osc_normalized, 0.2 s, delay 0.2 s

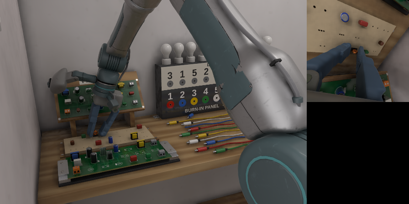R 675 -7 28, 20 27 -94, 31 90 32, 20. Base. Camera -98 347 398, 75 -58 -32, -62 -78 -3

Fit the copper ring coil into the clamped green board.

[-0.002, -0.001, -0.002, 0.000, 0.000, 0.000, 0.76, 0.000, 0.000, 0.000]
